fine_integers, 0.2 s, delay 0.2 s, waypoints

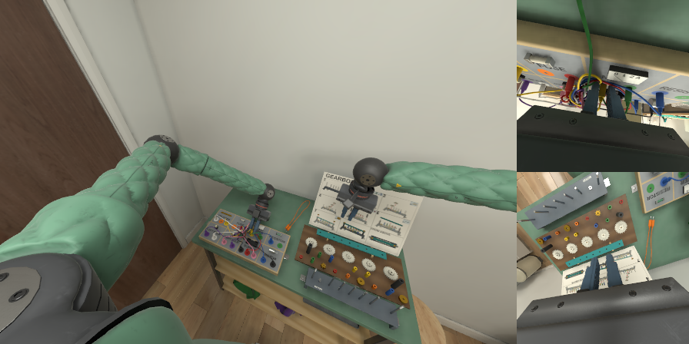R 632 -134 295, 0 0 -100, 23 97 0, 14. L 589 236 47, -70 10 -70, -14 -99 0, 15. Camera 143 30 826, 72 28 -63, 36 -93 0
63153,-13427,29497,3697,31150,20,1395,58904,23603,4670,-28454,2021,11847,1534

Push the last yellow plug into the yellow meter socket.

63157,-13407,29619,3682,31139,12,1395,61133,23398,6670,-28506,2101,11733,1475
